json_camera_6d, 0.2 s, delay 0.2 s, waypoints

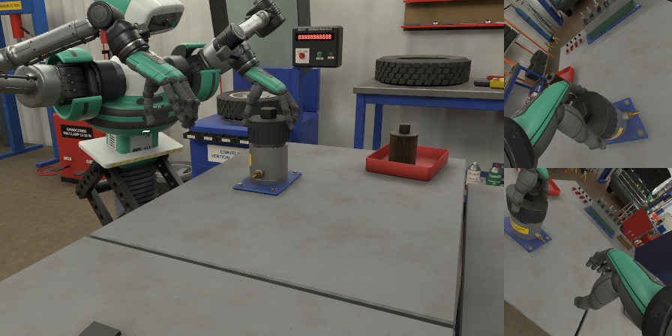R -162 -96 857, 3 95 30, 97 5 -25, 70, tips 15 4 125, 21 89 126, 4 90 125, -12 90 122, -28 91 108. L 43 -109 1053, 0 95 30, -97 -7 24, 96, tips 17 13 122, 21 -102 126, 5 -97 126, -13 -93 122, -28 -95 107. Base. Camera 369, -2 -95 -30
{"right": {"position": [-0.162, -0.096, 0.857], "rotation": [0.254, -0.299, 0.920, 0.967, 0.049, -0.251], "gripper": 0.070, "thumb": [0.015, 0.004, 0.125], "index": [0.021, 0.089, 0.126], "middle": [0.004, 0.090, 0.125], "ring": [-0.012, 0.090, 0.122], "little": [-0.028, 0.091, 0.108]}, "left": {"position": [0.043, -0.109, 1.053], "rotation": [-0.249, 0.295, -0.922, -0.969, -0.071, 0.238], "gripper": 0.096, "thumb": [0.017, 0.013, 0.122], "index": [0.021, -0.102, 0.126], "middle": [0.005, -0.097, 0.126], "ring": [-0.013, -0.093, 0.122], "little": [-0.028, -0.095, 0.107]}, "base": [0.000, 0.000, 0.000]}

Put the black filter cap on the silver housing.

{"right": {"position": [-0.161, -0.096, 0.857], "rotation": [0.254, -0.297, 0.921, 0.967, 0.056, -0.248], "gripper": 0.070, "thumb": [0.015, 0.004, 0.125], "index": [0.021, 0.089, 0.126], "middle": [0.004, 0.089, 0.125], "ring": [-0.012, 0.090, 0.122], "little": [-0.027, 0.091, 0.109]}, "left": {"position": [0.040, -0.108, 1.054], "rotation": [-0.884, 0.144, -0.445, -0.468, -0.267, 0.843], "gripper": 0.082, "thumb": [0.012, 0.003, 0.123], "index": [0.019, -0.088, 0.129], "middle": [0.006, -0.084, 0.126], "ring": [-0.013, -0.092, 0.122], "little": [-0.028, -0.095, 0.107]}, "base": [0.000, 0.000, 0.000]}
